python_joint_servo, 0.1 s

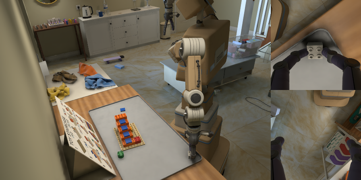R joints 151 21 -117 98 -83 53 67, 348 -213 352, 0 0 -100, 0 100 0, 126, tips 0 -74 146, 0 74 147. L joints 51 136 -144 96 -4 23 -8, -202 606 27, 0 0 -100, -48 87 0, 25, tips 0 19 146, 0 -22 146. Torso joints 434. Base. Camera -459 1321 814, 54 -68 -50, -81 -58 -8
right.servo_j([2.636, 0.361, -2.034, 1.703, -1.457, 0.924, 1.163])
right.gripper.move(0.126)
right.move_thumb(0.000, -0.074, 0.146)
right.move_index(0.000, 0.074, 0.147)
left.servo_j([0.889, 2.373, -2.516, 1.672, -0.074, 0.396, -0.146])
left.gripper.move(0.025)
left.move_thumb(0.000, 0.019, 0.146)
left.move_index(0.000, -0.022, 0.146)
torso.move(0.434)
base.move(0.000, 0.000, 0.000)

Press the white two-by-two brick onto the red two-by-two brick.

left.servo_j([0.857, 2.386, -2.494, 1.686, -0.074, 0.409, -0.144])
left.gripper.move(0.010)
left.move_thumb(0.000, -0.007, 0.133)
left.move_index(0.000, 0.017, 0.126)
